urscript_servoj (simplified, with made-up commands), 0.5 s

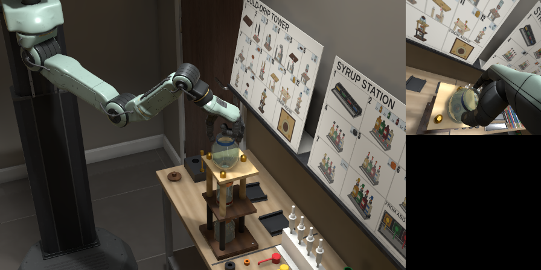R joints -34 68 65 19 -100 -24, 665 495 450, 0 0 -100, 39 92 0, 45, tips 20 12 149, 19 100 150, 8 52 89, -13 48 80. Torso joints 656. Base. Camera 2197 -163 1520, -79 30 -54, 36 93 -1
servoj([-0.5943, 1.1880, 1.1332, 0.3349, -1.7424, -0.4152])
rq_move(155)
set_thumb([0.020, 0.012, 0.149])
set_index([0.019, 0.100, 0.150])
set_middle([0.008, 0.052, 0.089])
set_ring([-0.013, 0.048, 0.080])
set_torso([0.656])
set_base([0.000, 0.000, 0.0000])

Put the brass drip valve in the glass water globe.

servoj([-0.5942, 1.2465, 1.1034, 0.3367, -1.7694, -0.4056])
set_thumb([0.019, 0.012, 0.149])
set_middle([0.008, 0.053, 0.089])
set_base([0.000, 0.000, 0.0001])
